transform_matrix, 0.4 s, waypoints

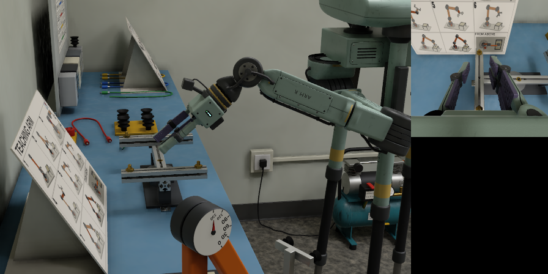R 722 284 1011, 77 -1 -64, 0 -100 0, 41. Base. Camera 836 1567 1452, -15 -94 -32, -99 16 1
matrix: 0.641 -0.004 0.768 0.722 0.000 -1.000 -0.006 0.284 0.768 0.004 -0.641 1.011; gripper: 0.041
base: 0.000 0.000 0.000

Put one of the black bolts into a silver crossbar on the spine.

matrix: 0.643 0.006 0.766 0.722 0.005 -1.000 0.004 0.284 0.766 0.001 -0.643 1.011
base: 0.052 -0.024 0.000
